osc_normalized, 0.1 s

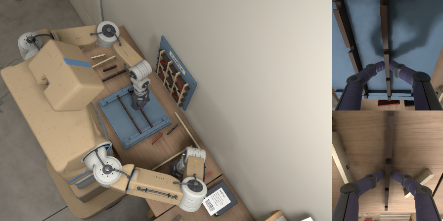R 293 -382 881, -17 1 -99, -8 -100 0, 15, tips 0 -16 146, 0 15 146. L 342 -6 903, -6 -14 -99, 100 -3 -5, 2, tips 0 9 145, 0 -10 146. Base. Camera -25 -498 2444, 28 25 -93, 83 -55 10

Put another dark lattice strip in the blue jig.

[0.000, 0.000, 0.000, 0.000, 0.000, 0.000, 0.77, 0.000, 0.000, 0.000, 0.000, 0.000, 0.000, 0.000, 0.004, -0.010, -0.012, -0.010, -0.001, 1.00, 0.000, 0.000, 0.000, 0.000, 0.000, 0.000, 0.000, 0.000, 0.000]
